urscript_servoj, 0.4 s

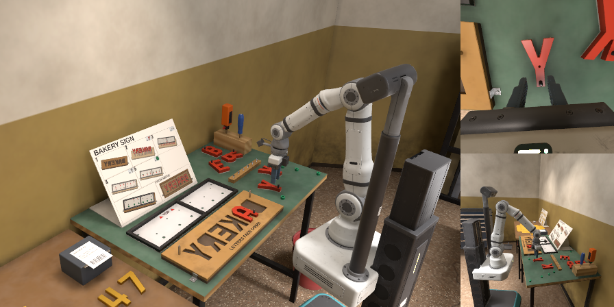R joints -5 5 130 1 45 -18, 421 34 882, 0 1 -100, 38 -93 -1, 34. Torso joints 373. Base. Camera -559 1229 1762, 65 -61 -45, -66 -75 6
servoj([-0.0876, 0.0881, 2.2636, 0.0168, 0.7893, -0.3107])
rq_move(176)
set_torso([0.373])
set_base([0.000, 0.000, 0.0000])

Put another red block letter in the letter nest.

servoj([-0.0754, 0.0914, 2.2640, 0.0093, 0.7821, -0.3259])
